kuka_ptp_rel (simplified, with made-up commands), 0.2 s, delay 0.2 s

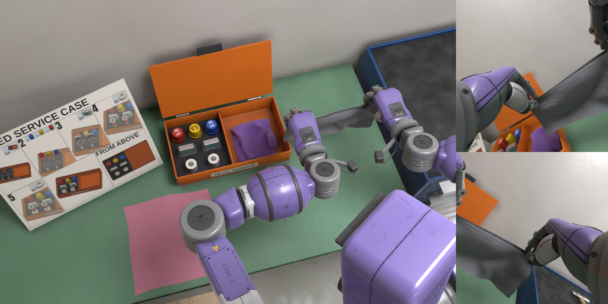R joints 104 79 -100 131 7 -60 90, 518 -298 222, 56 -8 -82, 81 -11 57, 0, tips 16 41 122, 23 54 124, 6 52 123, -10 43 56. L joints 97 11 -93 106 7 -86 91, 543 -105 209, 57 -8 -82, -81 11 -57, 0, tips 15 -41 123, 22 -55 125, 4 -56 125, -13 -50 122. Torso joints 494. Base. Camera 69 255 1300, 39 -13 -91, -38 -93 -3

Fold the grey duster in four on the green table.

R: PTP_REL {A1 -0.37, A2 -6.03, A3 0.26, A4 -1.57, A5 0.20, A6 -4.30, A7 1.19}
R: GRIP(0.4)
L: PTP_REL {A1 0.12, A2 4.77, A3 -0.13, A4 1.34, A5 -0.03, A6 3.42, A7 -0.34}
